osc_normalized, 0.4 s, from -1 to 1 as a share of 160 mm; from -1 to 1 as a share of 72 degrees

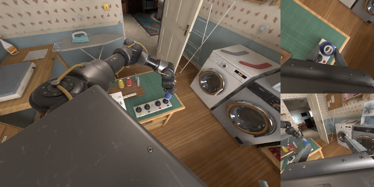R 371 -360 1168, 88 47 -7, 47 -88 0, 110. L 619 191 981, 42 -5 -91, -12 -99 -1, 46. Base. Head 43 54. Camera 104 50 1612, 43 40 -81, 68 -73 0

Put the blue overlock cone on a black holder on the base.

[0.000, 0.000, 0.000, 0.000, 0.000, 0.000, -1.00, 0.008, 0.002, -0.210, 0.000, -0.010, 0.000, 0.39, 0.000, 0.000, 0.000, 0.000, 0.000]
